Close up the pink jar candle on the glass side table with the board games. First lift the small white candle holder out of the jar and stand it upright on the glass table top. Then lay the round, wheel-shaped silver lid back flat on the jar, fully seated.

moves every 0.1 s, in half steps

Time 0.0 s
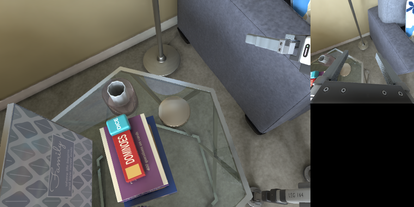C566 R550597328472564572596526514080e619491264

hold
R488504498501496498500
R468512498501492498500
R444522496501484496500
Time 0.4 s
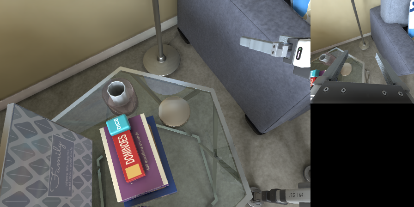C566 R546599328470564571595525517080e617491265

R425532494502478491500
R407538492503474490500
R397542492505472491500
R393544489503470493500
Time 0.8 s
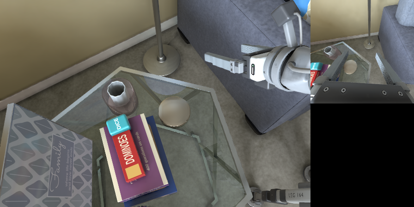C566 R528607327463565566592518535080e604497273

R393544489502468491500
R393542489502468491500
R395542490503470490500
R393544489505470491500
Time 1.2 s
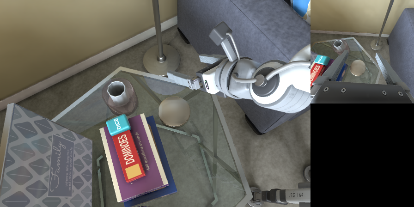C566 R506615325454567559584510554080e591506279

R393544489505468491500
R395544490502468491500e442558525
R395542490502470491500e444560522
R402540491502472491500
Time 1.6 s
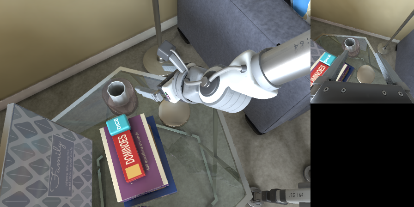C566 R488623324448569551573505568080e578517283

R411536490503474493500
R429528492502478494500
R448520494502484497500
R471510497501490498500
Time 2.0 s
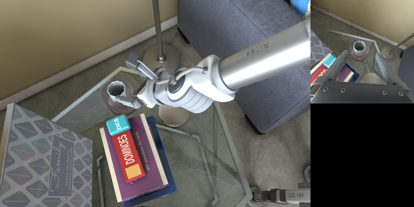C566 R473630322444571544562500579080e570527284

R487504500500496500500
hold
hold
R500502500500500500497
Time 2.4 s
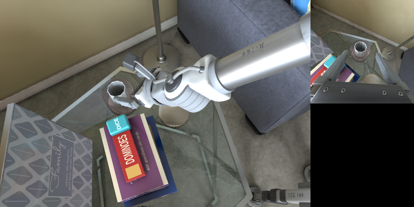C566 R471630322444571543560500580080e569528284

R491514505
R478528511500500500494
R466544517
R461552520500500500497
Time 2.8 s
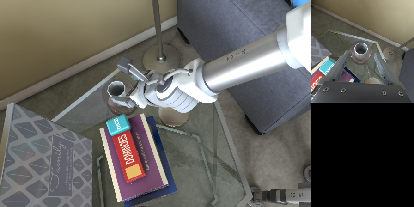C566 R466637324444571543560500580068e566533285

R464552520
R469542519
R473534517
R478530515
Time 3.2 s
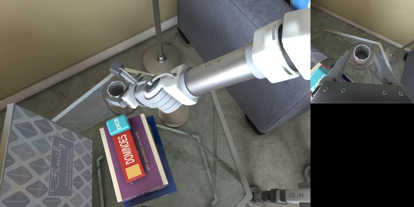C566 R460645328444571543560500580068e561544287

R482528513
R484522513
R491512508
R496506502
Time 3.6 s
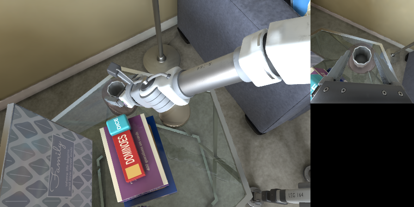C566 R458649330444571543560500580068e559550288

hold
R500500500500500500460
R500498500500500500460
R500500500500500500460
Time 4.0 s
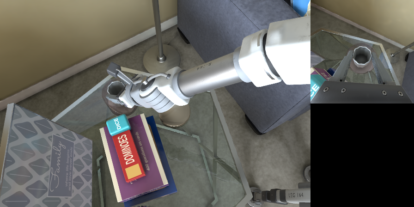C566 R458649330444571543560500580052e559551288

R500500500500500500490
R500500500500500500490
R500500500500500500490
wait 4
R500482500
R500460500
R502434501
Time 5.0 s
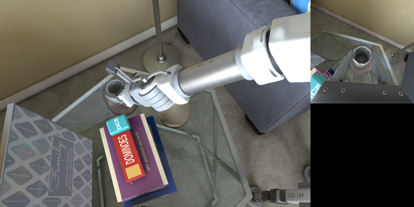C566 R458645330444571543560500580052e560548288

R507424503500498500500
R526426513500492500500e542438521
R550440527500488500500e550434527
R567464538500482500500e553438527
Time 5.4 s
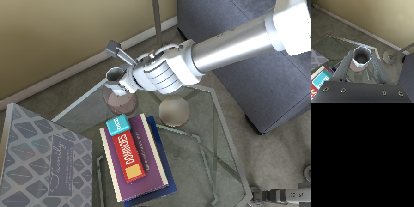C566 R463632333442571540557500582052e567536292

R577488541500480500500e555452537
R583512543498478499500e567474569
R580526538498480499500e577500595
R554552528500484500500e564534600
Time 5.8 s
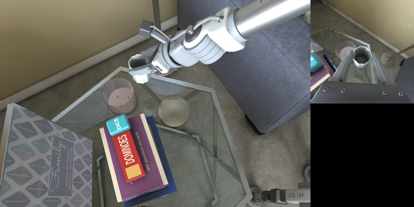C566 R479632341437571532545500589052e581530304

R527574514e536562583
R509582505e512572561
R503576502
R500560500
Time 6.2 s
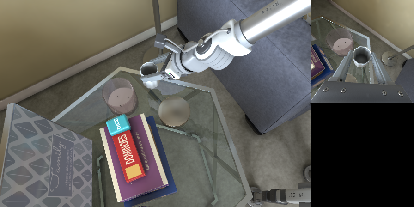C566 R482645343436571529541500591052e585543317

R500542500
R502520501
R500506500500498500500
R500500500
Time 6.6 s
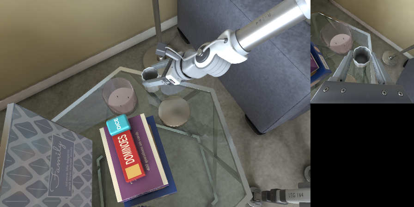C566 R482653343436571529541500591052e585549320

hold
hold
R500508500
R501518498
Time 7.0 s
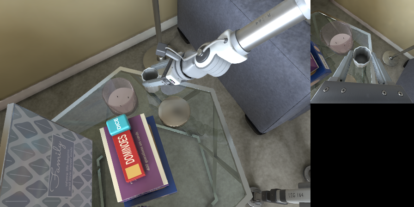C566 R482654343436571529541500591052e585549320

R501524498
R500522500
R500514500
hold
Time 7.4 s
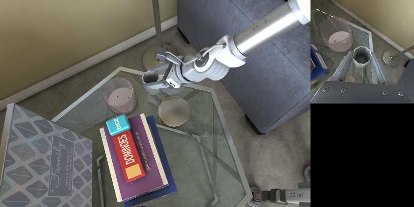C566 R482657343435571529541500591052e585553321

hold
R500504500500500500522
hold
hold
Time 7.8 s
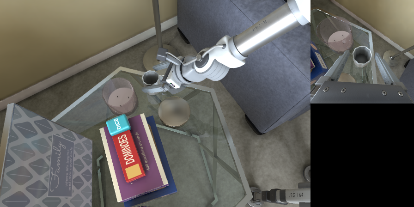C566 R482658343435571529541500591074e585553321

hold
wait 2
R507482498497502500500
R512460494493502499500
R517434491487502500500
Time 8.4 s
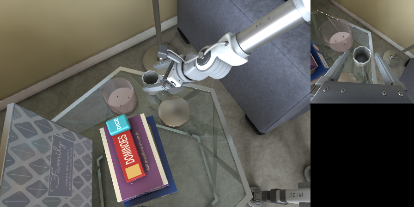C566 R484654342436571528542502591074e586549321

R521426483479504501487
R523440480472506500500
R520464475467508499477
R517484473464508500500
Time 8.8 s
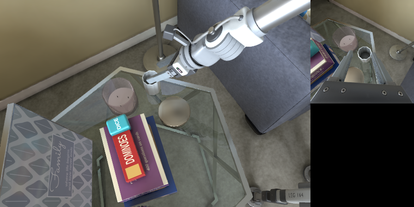C566 R488642338436575518545518588048e589535315

R516494474463508501488
R516500477463508501500
R514500476464508500489
R514500476464508500500
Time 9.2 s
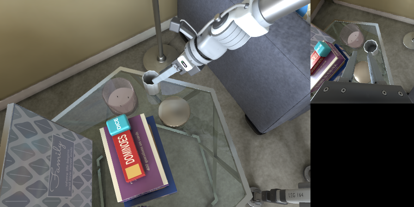C566 R491642333436577502550539577025e587531311

R514500476464508500488
R516502477463508501500
R513502474463508501487
R516510474463508501500
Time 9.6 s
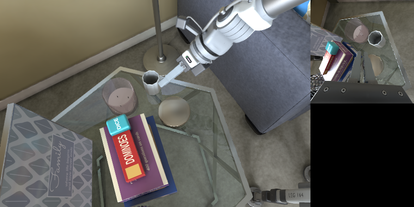C566 R494642328435575487553557562000e587531311

R515522471464508500500
R518546471464508500500
R519566469464508500500
R520578472469506501500
